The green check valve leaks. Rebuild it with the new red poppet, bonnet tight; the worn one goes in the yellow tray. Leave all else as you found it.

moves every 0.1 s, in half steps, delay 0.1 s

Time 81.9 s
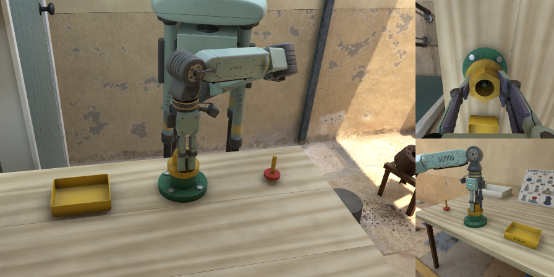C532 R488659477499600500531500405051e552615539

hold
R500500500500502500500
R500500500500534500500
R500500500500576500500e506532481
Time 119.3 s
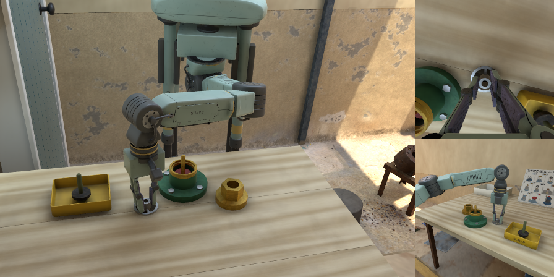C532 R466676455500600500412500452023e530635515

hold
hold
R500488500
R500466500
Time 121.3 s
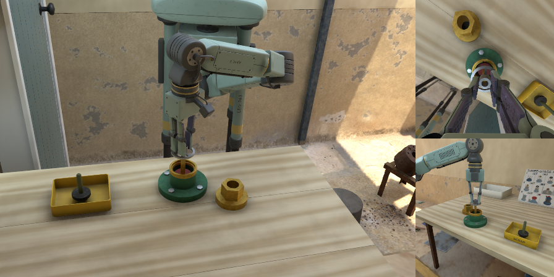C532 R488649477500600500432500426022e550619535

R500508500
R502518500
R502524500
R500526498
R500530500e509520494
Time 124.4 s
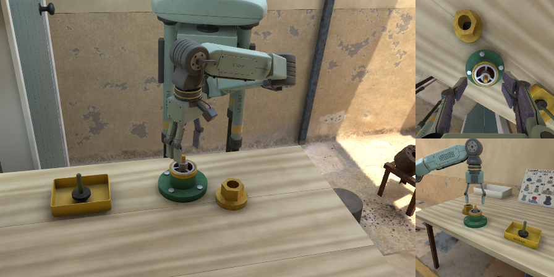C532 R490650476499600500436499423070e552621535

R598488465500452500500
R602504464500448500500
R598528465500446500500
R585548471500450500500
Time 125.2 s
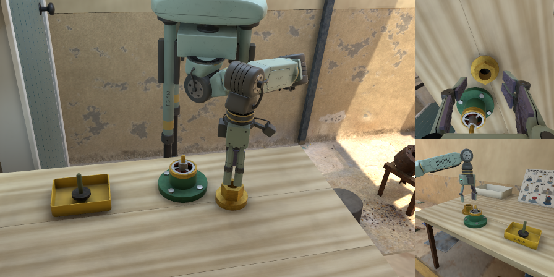C532 R520660466499600500492500400070e561623542

R500504500
R500500500498500500500
hold
hold
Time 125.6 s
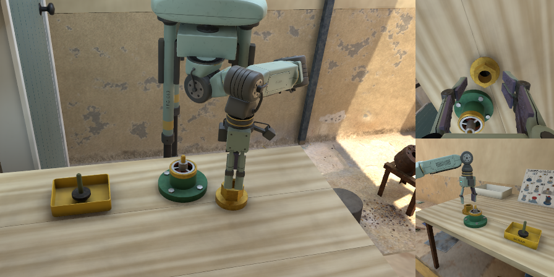C532 R520662466500600500493500400070e562624542

R498518498500500500492
R498540498
R500554498
R500550500
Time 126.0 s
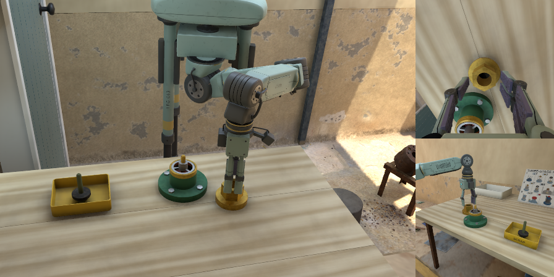C532 R520667466500600500493500400062e563626542

R500536500
R500522500500498500500
hold
hold
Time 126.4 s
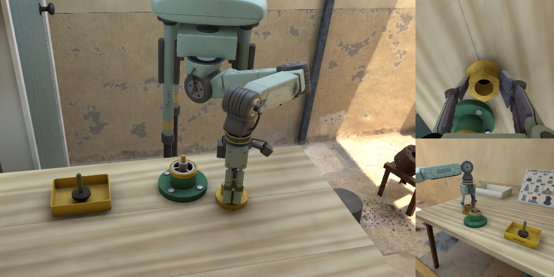C532 R520673466500600500494500400062e565629542

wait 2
R500500500500500500460
R500500500500500500460
R500500500500500500460
R500500500500500500460
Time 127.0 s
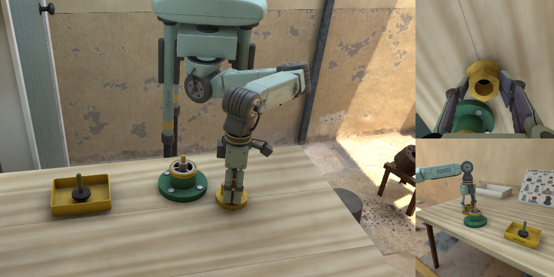C532 R520673466500600500494500400054e565629542

R500500500500500500460
R500500500500500500490
R500496500500500500490
R500478500500500500490
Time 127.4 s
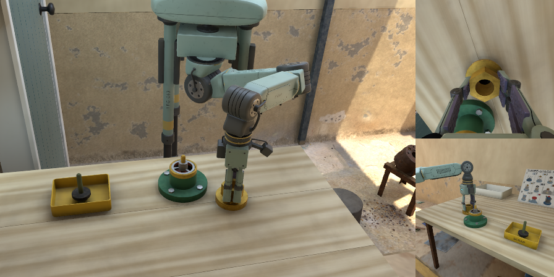C532 R520673466500600500494500400050e565629542

R500454500
R498430500
R495410503500496500500
R482400507500494500500
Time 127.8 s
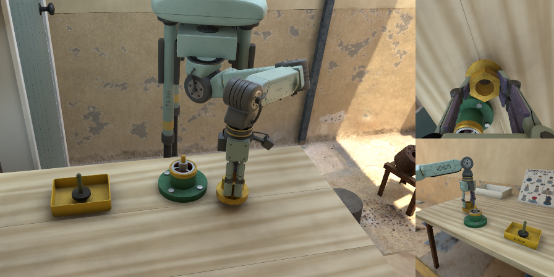C532 R520666466500600500494500400050e563626542

R465394512498490500500
R441414522498490500500
R417434530500490500500
R402466537500490500500e466476488
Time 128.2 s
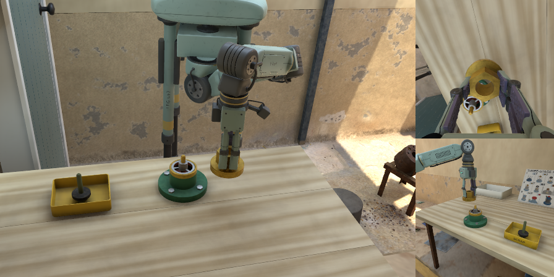C532 R513647468500600500500500400050e556616542

R398488538500490500500e474496477
R410504535500490500500e481512472
R426510527
R457510515502496500500
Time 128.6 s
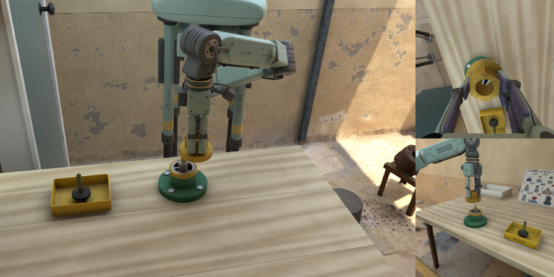C532 R493644475500600500507500400050e550614538

R481504507
R500500502
R502498500
hold
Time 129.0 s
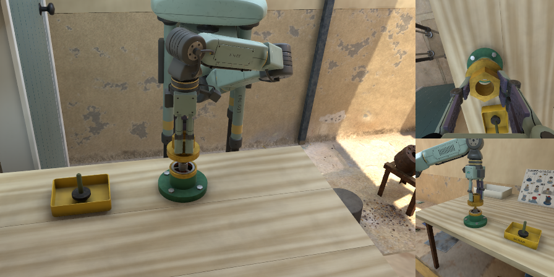C532 R488646477500600500509500400050e549615536

hold
R500512500
R500528500
R500538500
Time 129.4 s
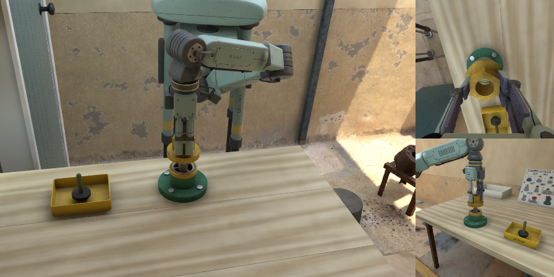C532 R488648477500600500509500400050e549615536

R500536500
R500528502
R500518502
R500512500
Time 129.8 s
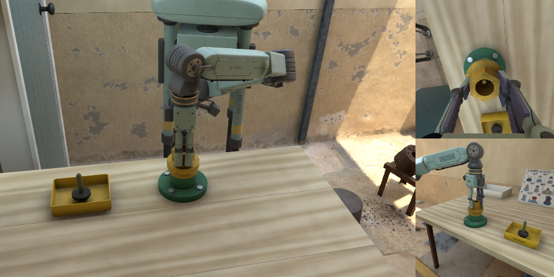C532 R488656477500600500509500400050e552618536

R500510500
hold
R500500500
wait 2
R500498500498542502500
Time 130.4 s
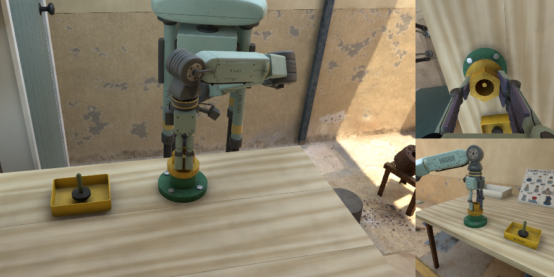C532 R488658477500600501509501400050e552619536

R500498500498586502500e507536483
R500498500498610500500
R500498500498610500500
R500498500500608500500
